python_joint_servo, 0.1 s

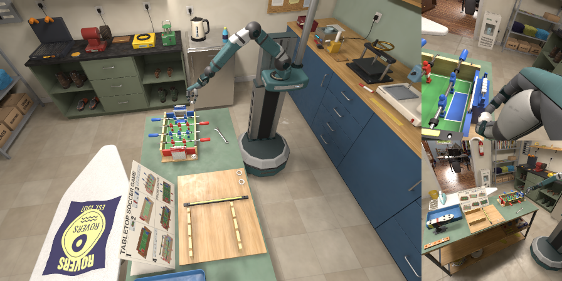R joints 81 39 96 2 37, 194 -654 136, 39 -14 -91, -34 -94 0, 8, tips 15 31 125, 15 62 125, 7 45 63. Torso joints 680. Base. Camera 1424 -582 1053, -68 2 -74, 8 100 -4
arm.servo_j([1.416, 0.681, 1.670, 0.037, 0.641])
arm.gripper.move(0.008)
arm.move_thumb(0.015, 0.031, 0.125)
arm.move_index(0.015, 0.062, 0.125)
arm.move_middle(0.007, 0.045, 0.063)
torso.move(0.680)
base.move(0.000, 0.000, 0.000)

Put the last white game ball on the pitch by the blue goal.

arm.servo_j([1.425, 0.774, 1.668, -0.054, 0.642])
arm.gripper.move(0.000)
arm.move_thumb(0.015, 0.040, 0.122)
arm.move_index(0.017, 0.054, 0.123)
